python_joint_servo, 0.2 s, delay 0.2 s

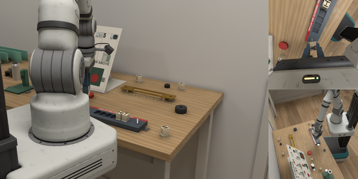R joints -43 20 135 1 25 91, 326 247 107, 0 0 -100, -75 -66 0, 21. Torso joints 515. Base. Camera -341 -649 513, 67 66 -35, 70 -71 2
arm.servo_j([-0.745, 0.344, 2.356, 0.015, 0.442, 1.580])
arm.gripper.move(0.021)
torso.move(0.515)
base.move(0.000, 0.000, 0.000)

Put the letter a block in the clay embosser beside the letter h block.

arm.servo_j([-0.481, 0.331, 2.444, -0.007, 0.371, 1.711])
arm.gripper.move(0.000)
base.move(0.000, 0.000, 0.001)
